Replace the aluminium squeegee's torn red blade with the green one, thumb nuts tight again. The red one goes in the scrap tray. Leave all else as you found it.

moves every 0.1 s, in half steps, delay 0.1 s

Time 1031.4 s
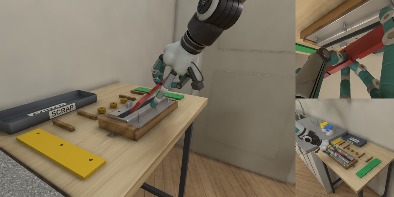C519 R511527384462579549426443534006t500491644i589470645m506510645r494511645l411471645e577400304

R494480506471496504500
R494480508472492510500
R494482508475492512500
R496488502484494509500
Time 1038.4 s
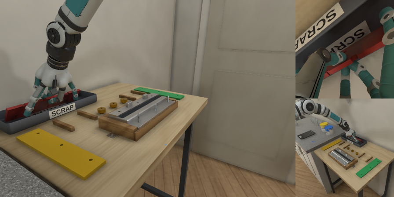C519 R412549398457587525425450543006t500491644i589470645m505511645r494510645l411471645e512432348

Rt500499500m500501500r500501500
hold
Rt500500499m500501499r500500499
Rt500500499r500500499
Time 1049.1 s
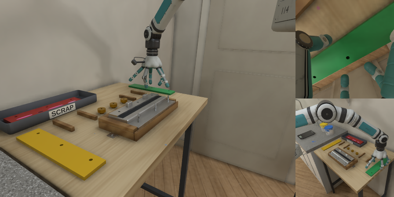C519 R505553479500600500553500585080t500452647i613463629m528539646r472539646l387464629e548431408

hold
hold
hold
R504508498
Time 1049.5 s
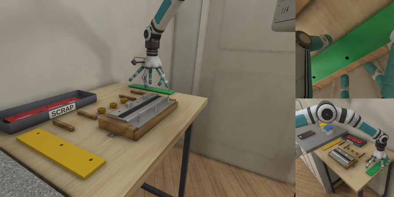C519 R505553479500600500553500585080t500452647i613463629m528539646r472539646l387464629e548432408

R504518498
R501520498
R501518498
hold
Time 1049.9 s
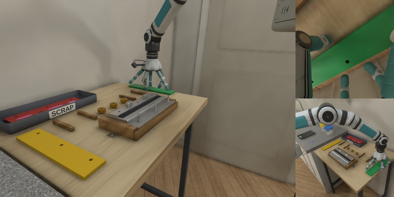C519 R505558479500600500553500585080t500452647i613463629m528539646r472539646l387464629e548436408

R502502497
hold
R502500497
Rt500502500m499499500r501499500
Rt500505500m497496500r503496500
hold
Rt500505500m497496500r500499500
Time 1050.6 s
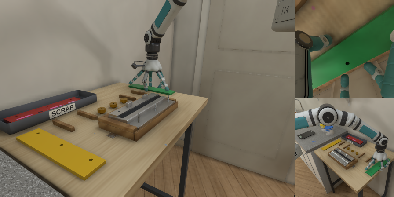C519 R505558479500600499553501585076t500454647i613463629m527537646r473538647l387464629e548436408

Rt500505500m501500500r499500500
Rt500505500m501500500
Rt500505500
Rt500505500
Rt500505500
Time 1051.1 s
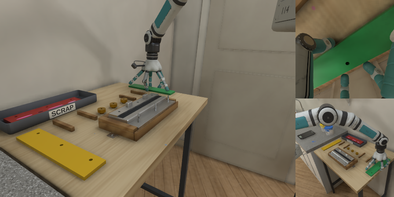C519 R505558479500600499553501585072t500460647i613463629m527537647r473538647l387464629e548436408

Rt500505500
Rt500504498m498497499r502497499
Rt500512495i498501502m493490497r507490497l504501503
Rt500519492i495502505m489484495r511485495l506502505
Rt500519492i494502505m488483494r511483494l506502505
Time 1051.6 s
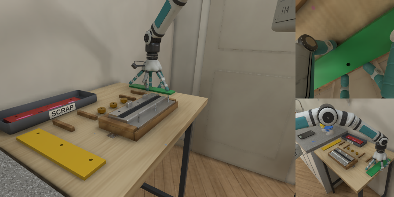C519 R505558479500600499553500585068t500464645i612463630m526536646r474537646l388464630e548436408

Rt500519492i494502505m489483494r511483494l506502505
Ri494502505l506502505
Ri494502505m490482494l506502504
Ri494502505r509482495l506502504
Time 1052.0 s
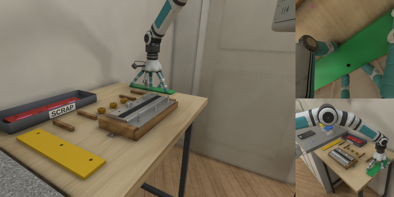C519 R506558479500600500553500585064t500466645i606466636m524536646r476536646l395466636e548436408

Ri496501503l507502504
Rl507502504
R499490497
R499480497
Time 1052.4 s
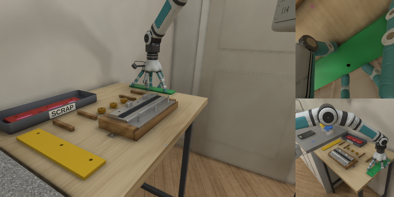C519 R506558479500600500553500585064t500466645i602467639m524535646r476536646l402468640e548435408

R499470497m491482494r509482494l504502503
R501466496t500518493m490485495r510486495l504501502
R501452498t500519492l504501503
R502440497t500520491m491487495l504501502
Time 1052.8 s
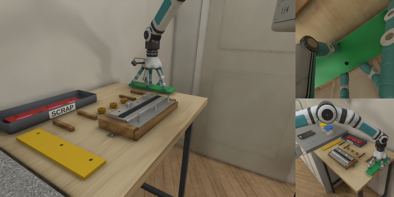C519 R505553479500600500553500585055t500468645i600467640m522530645r477531645l407470643e548431408

R504434486502496501500
R504434472503490502500
R506446448508478506500
R508460426512468508500m492486495r507487496
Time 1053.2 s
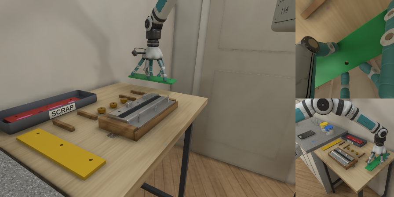C519 R506540476499600501550499587055t500468645i600467640m521531646r479531645l410471645e549418405

R510466413512462508500
R513468408514458507500
R513470405516458506500
R514470403516460506500
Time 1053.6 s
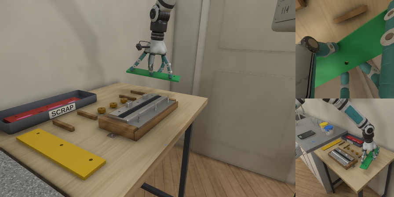C519 R507533459491599510524492597055t500468645i600467640m521531646r478531646l411471645e552397394

R512472402517460504500
R512474402518458502500m493485495r506487495
R511482404514458500500
R513488405511458495500
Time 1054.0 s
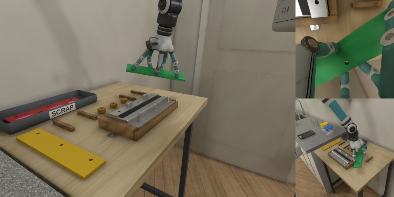C519 R509527438484597520493479597055t500468645i600467640m521531646r478531646l411471645e555382382

R511498404503458488500
R508506405494458479500
R510512406489458476500
R510516406487458477500
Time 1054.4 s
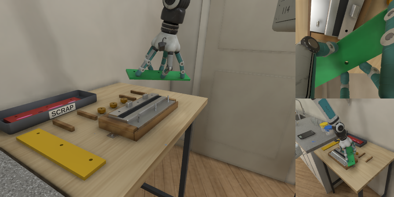C519 R512527415487598516456480588055t500468645i600467640m522530646r478530646l411471645e553375371

R510518406486460478500t500521490m494485495r505487496
R510520408484460480500
R510520408483458482500
R511518411482458483500
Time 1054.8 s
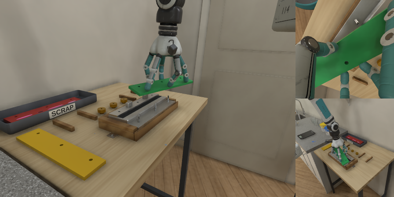C519 R514532394500600504429497571055t500468646i600467640m522530646r478530646l411471645e547377366

R508522426484466487500
R507530447487476491500
R504532472492486494500
R502530489m495485494r504486495
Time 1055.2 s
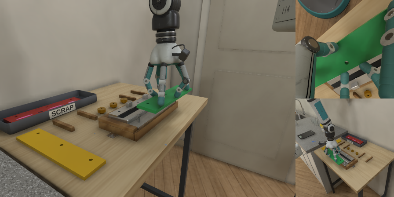C519 R515537380509600496416510553055t500468646i600467640m522530646r478530646l411471645e541380364

R501518498
R503504499
hold
hold
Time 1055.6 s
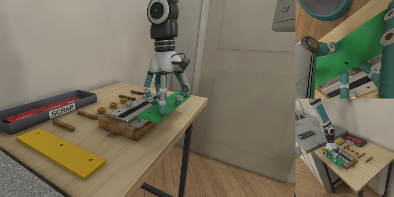C519 R515541378510599494415511551055t500468646i600467640m522530645r478530646l411471645e538383365

hold
R502498501
Rt500522489m496485496r504487496
R503500502
hold
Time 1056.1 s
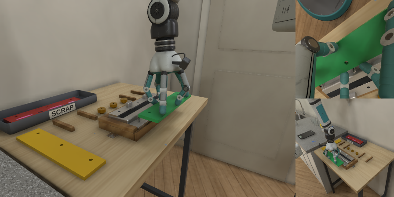C519 R515541379510599494415511551055t500468646i600467640m522530646r478530646l411471645e538383365

R502498501
hold
hold
R492498509
R481498518
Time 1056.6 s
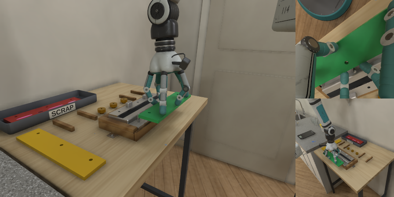C519 R515541379510599494415511551055t500468646i600467640m522530646r478530646l411471645e538383365

R476498522498500499500
R476498522t500522488m496484495r503486496
R478498519
R484498513
